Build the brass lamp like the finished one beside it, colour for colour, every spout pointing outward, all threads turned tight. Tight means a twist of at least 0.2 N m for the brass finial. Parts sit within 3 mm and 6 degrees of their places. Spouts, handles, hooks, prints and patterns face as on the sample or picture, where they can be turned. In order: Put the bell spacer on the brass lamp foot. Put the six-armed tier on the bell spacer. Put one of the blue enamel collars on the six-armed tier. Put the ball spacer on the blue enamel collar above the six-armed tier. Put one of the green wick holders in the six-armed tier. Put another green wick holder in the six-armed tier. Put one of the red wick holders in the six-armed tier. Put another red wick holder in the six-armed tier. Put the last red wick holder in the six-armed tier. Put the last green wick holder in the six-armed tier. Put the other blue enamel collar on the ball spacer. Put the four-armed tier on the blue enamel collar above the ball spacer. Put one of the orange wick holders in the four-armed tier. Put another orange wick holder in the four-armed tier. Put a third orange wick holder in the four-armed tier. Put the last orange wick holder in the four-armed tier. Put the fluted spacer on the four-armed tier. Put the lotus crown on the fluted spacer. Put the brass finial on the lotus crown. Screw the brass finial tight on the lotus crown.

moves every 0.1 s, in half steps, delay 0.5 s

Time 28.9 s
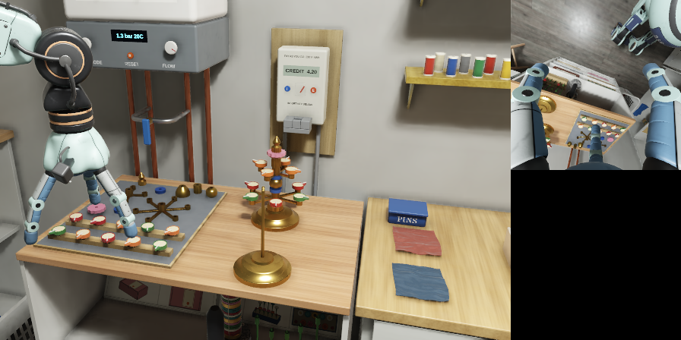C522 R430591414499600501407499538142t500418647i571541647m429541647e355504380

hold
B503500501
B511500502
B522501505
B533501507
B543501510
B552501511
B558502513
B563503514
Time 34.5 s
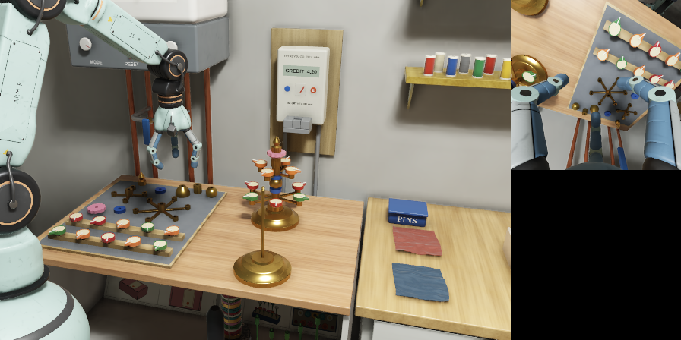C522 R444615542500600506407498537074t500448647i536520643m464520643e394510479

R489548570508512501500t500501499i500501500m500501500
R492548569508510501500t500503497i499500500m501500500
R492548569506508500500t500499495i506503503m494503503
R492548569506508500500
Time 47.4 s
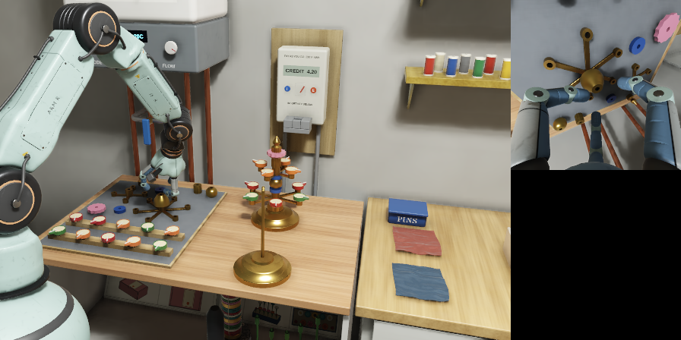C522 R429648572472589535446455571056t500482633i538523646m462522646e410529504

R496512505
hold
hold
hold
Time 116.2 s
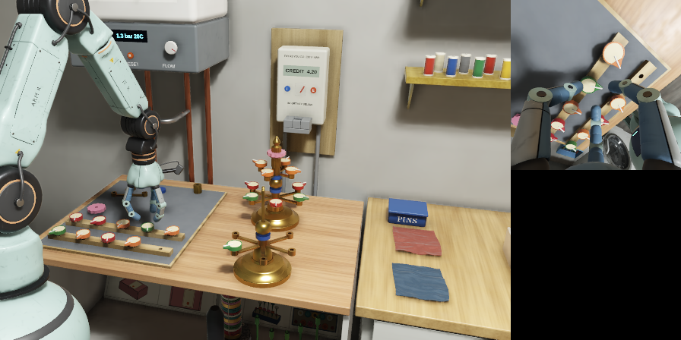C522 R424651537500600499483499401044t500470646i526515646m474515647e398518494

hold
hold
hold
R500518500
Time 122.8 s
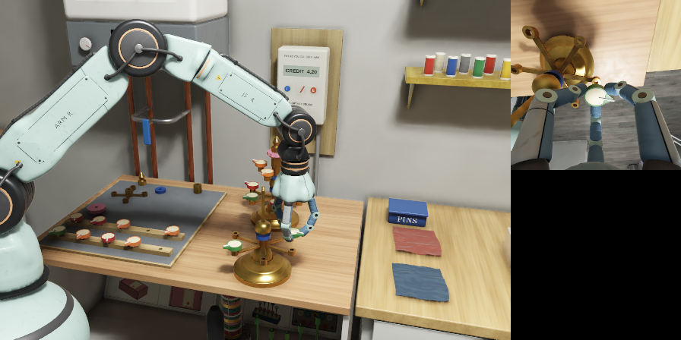C522 R517639489500600501564501423030t500477646i520511646m481511646e442535475

R500506500
hold
hold
Rt500509497i488493495m512494495
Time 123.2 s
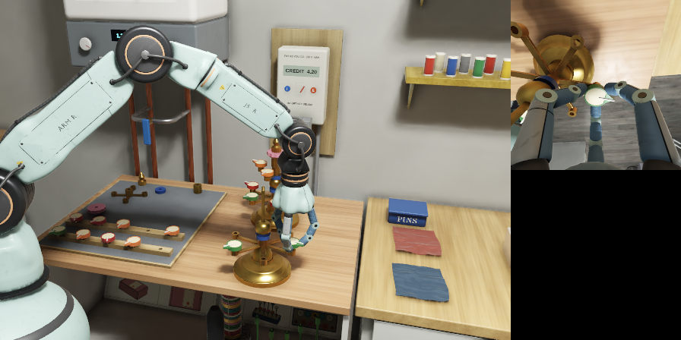C522 R517645489499600501565501424030t500477646i520511646m481511646e444537476

Rt500503499i496498499m504498499
Rt500499500i501501500m499500500
Rt500497500i503501500m497502500
Rt500495500i504502500m496502500
hold
Rt500498500m496502500
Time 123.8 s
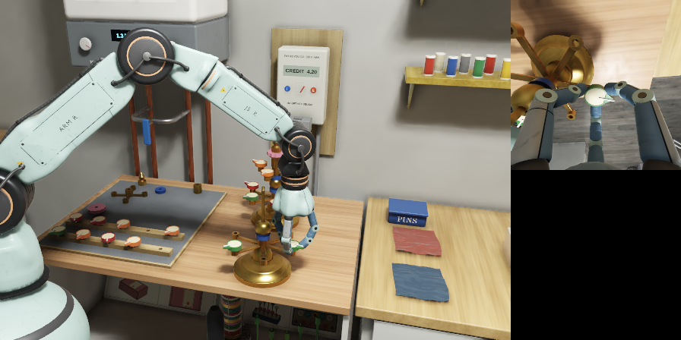C522 R517646489500600501565501424030t500477646i521511646m481511646e445538476

Rt500499500i501501500
Rm498502500
Rm499501500
hold
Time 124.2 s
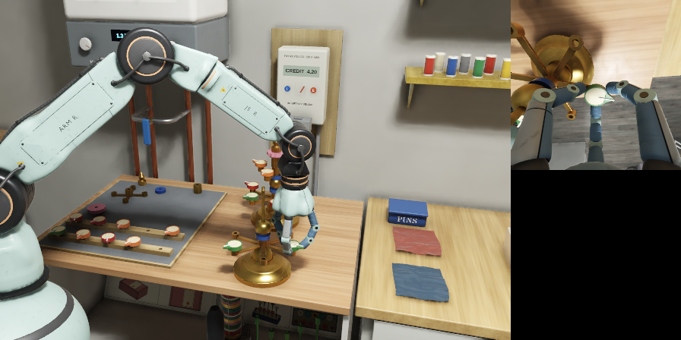C522 R517646489500600501565501424036t500473646i523513646m478512647e445538476

Ri500501500
hold
R500496500t500499500i501501500
R501474498
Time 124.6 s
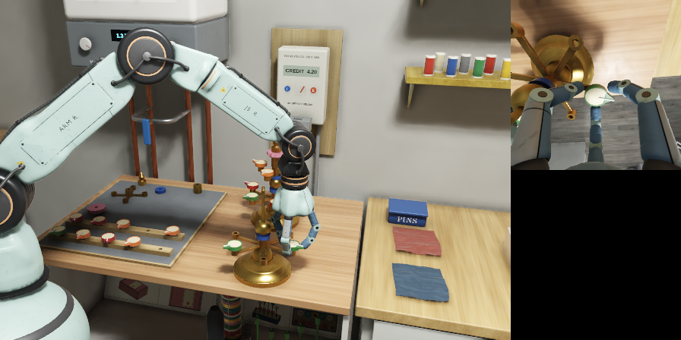C522 R517646489500600501565501424043t500471646i525514647m474515647e445538476

R501450490500498500500
R502436456500494500500
R498438423500488500500
R481450407500486500500
R457466414500486500500
R422488461499484502500
R392508513497482501500
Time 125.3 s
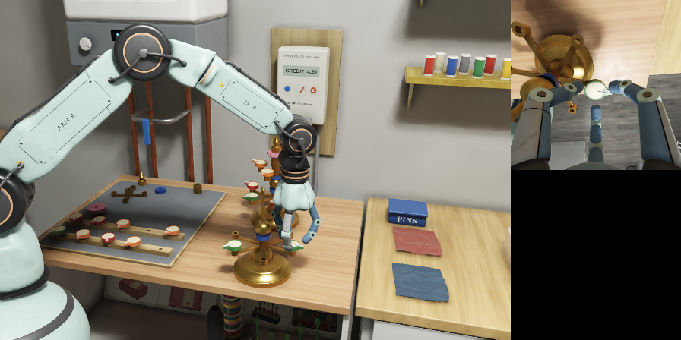C522 R517640488500600501565501424044t500470646i526515647m474515647e443535475

R382520545497480501500
R385524554500478500500
R388526557499476502500
R388526557499474502500
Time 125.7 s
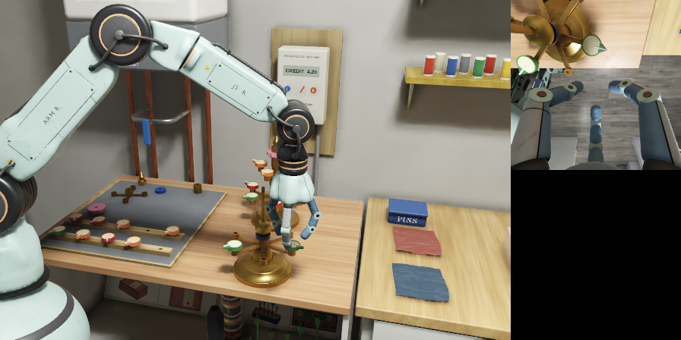C522 R513630471500600502572501430044t500470646i526515647m474515647e437527467

R388524557499474502500
R388524557501474503500
R386524557502472501500
R391524556500472500500
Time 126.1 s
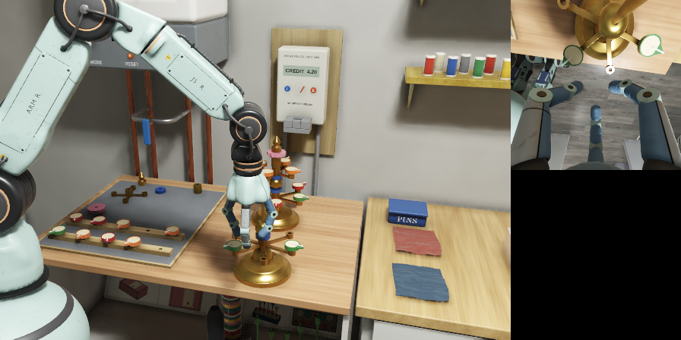C522 R489633477500600501581501442044t500470646i526515647m474515647e421517470

R389524562499472502500
R392522565501472503500
R396520571501474503500
R399518576501474503500
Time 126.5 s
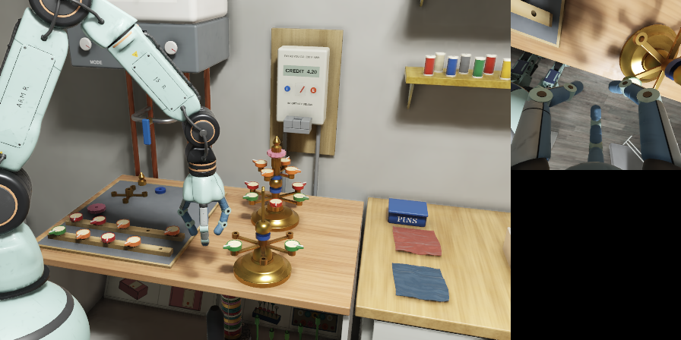C522 R465639489500600500591500459044t500470646i526515647m474515647e408512474

R401516581501476503500
R402514585501478503500
R405514588501480503500
R406514593502482501500
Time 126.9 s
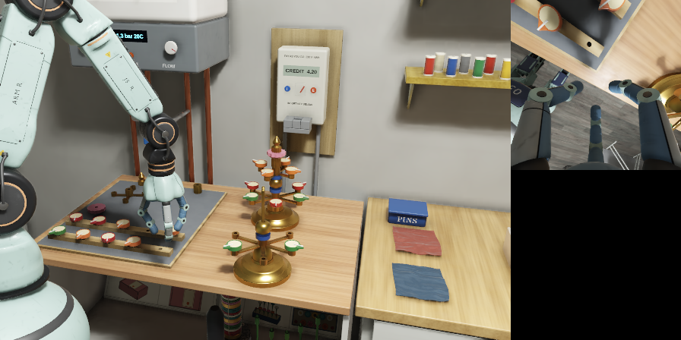C522 R441644502500600500598500479044t500470646i526515647m474515647e398510477

R411512588502484501500
R415510585501486503500
R423510578501488503500
R436510565501492503500
